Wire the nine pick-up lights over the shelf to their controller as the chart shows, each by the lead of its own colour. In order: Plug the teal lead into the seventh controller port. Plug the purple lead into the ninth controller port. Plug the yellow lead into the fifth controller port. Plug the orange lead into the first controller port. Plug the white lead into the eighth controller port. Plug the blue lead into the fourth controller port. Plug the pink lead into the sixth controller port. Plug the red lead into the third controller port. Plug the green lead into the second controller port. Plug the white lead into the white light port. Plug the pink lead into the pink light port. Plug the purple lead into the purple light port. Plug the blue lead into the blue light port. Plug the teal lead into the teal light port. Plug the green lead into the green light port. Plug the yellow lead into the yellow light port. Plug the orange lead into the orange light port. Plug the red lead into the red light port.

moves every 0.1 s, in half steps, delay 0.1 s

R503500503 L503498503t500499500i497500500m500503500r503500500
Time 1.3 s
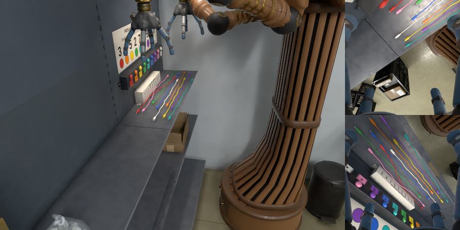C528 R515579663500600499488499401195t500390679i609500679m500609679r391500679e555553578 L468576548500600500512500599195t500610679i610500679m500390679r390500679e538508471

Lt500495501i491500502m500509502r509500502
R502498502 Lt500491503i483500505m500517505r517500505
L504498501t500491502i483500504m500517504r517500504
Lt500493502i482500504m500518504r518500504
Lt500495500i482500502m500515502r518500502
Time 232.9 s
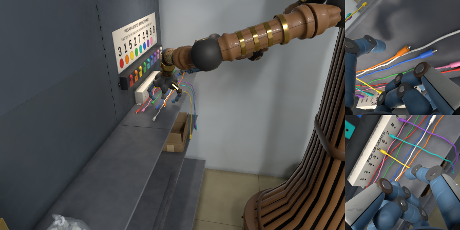C528 R510623609445568548560572466000t500526638i519500679m500477590r480499679e622608641 L480650575484593532488531406000t500474637i554500679m500522587r445500679e526557457

hold
Lt500499498
hold
hold
Lt500499497
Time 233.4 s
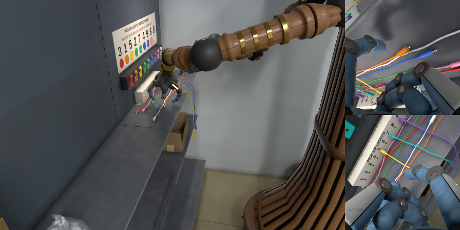C528 R510623609445568548560572466000t500526638i519500679m500477590r480499679e622608641 L480650575484593532488531406000t500474637i554500679m500522587r445500679e526557457

hold
hold
Lt500499498
hold
hold
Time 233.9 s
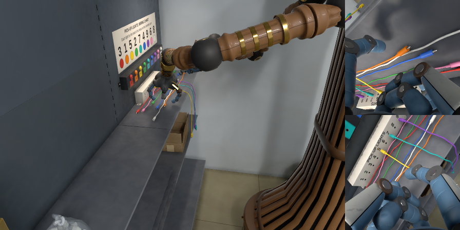C528 R510623609445568548560572466000t500526638i519500679m500477590r480499679e622608641 L480650575484593532488531406000t500474637i554500679m500522587r445500679e526557457

Lt500499497
hold
hold
Lt500499498
Rm500500502
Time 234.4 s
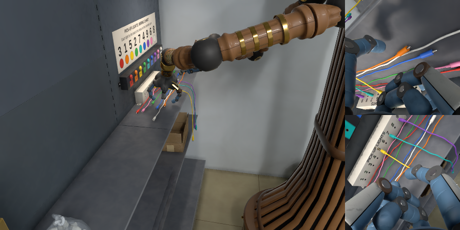C528 R510623609445568548560572466000t500526638i519500679m500477589r480499679e622608641 L480650575484593532488531406000t500474636i554500679m500522587r445500679e526557457

hold
Lt500499497i499500500r501500500
hold
hold
Lt500499498i498500500r502500500
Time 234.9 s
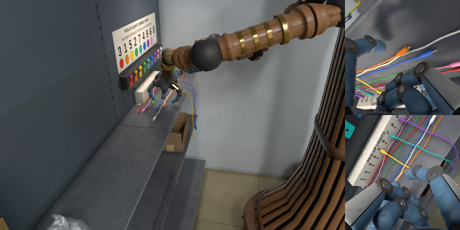C528 R510623609445568548560572466000t500526638i519500679m500477590r480499679e622608641 L480650575484593532488531406000t500474636i554500679m500522587r446500679e526557457

hold
Li498500500r502500500
Lt500499497i498500499r502500499
Li498500499r502500499
Li498500499r502500499
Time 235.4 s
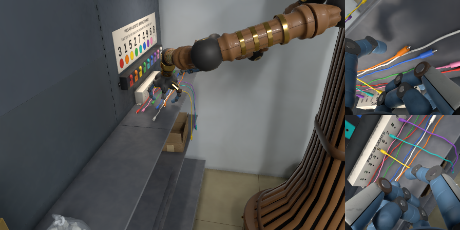C528 R510623609445568548560572466000t500526638i519500679m500477589r480499679e622608641 L480650575484593532488531406000t500474637i551500678m500522587r448500679e526557457

Lt500499498i498500499r502500499
hold
Li498500500r502500500
Lt500499497i498500499r502500499
Li498500499
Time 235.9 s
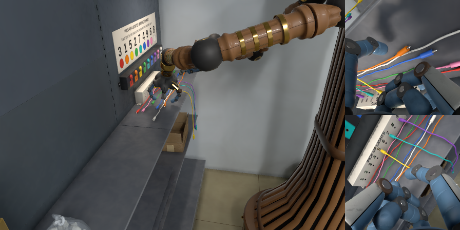C528 R510623609445568548560572466000t500526638i519500679m500477590r480499679e622608641 L480650575484593532488531406000t500474637i549500677m500522587r451500677e526557457

Li498500499r502500499
Lt500496493i495500498m500500504r505500498
L503498497
L503500497t500496492i495500498r505500498
L503504497i495500498m500500504r505500498
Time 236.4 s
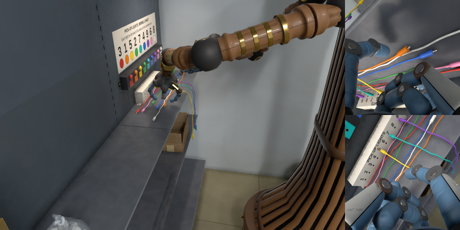C528 R510623609445568548560572466000t500526638i519500679m500477590r480499679e622608641 L480650575484593532488531406000t500474636i544500675m500522588r456500675e526557457

L503508497t500496493i495500498r505500498
L503508497t500496492i495500498r505500498e500502511
L501508497t500496493i495500498m500500504r505500498
L501508497i495500498r505500498
L504512499t500496492i495500498r505500498
